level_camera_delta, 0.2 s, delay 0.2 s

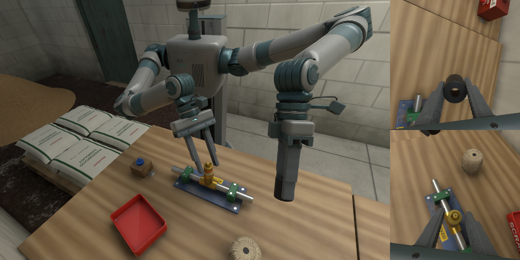R 7 466 401, 27 83 -49, -87 0 -49, 45. L 182 408 268, -9 86 -50, -11 -51 -85, 42. Base. Camera 584, -5 62 78, 100 7 0

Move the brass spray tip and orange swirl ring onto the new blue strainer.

R500499500500500500479 L500500500500500500491 B500500500
